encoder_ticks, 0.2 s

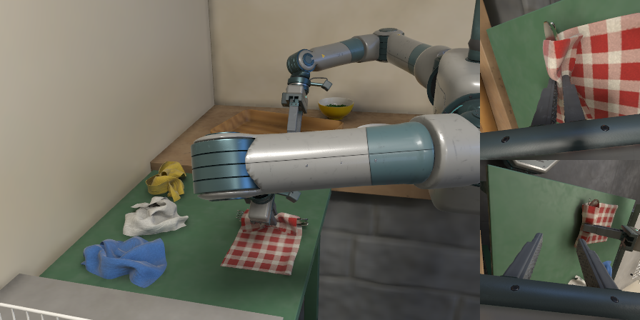R joints 94 71 -96 120 -65 62 -138, 489 -259 160, 0 57 -82, 0 82 57, 60. L joints 94 27 -119 115 -98 25 -92, 503 -50 31, 0 -63 -78, 0 78 -63, 10. Torso joints 744. Base. Camera 241 1066 694, 27 -88 -39, -96 -28 -4
3122,2860,954,3414,1310,2758,474,60,3113,2360,690,3359,933,2330,1002,10,744,0,0,2048

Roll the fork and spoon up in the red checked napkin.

3123,2861,955,3414,1310,2759,474,60,3058,2421,695,3354,1012,2216,844,8,744,0,0,2048
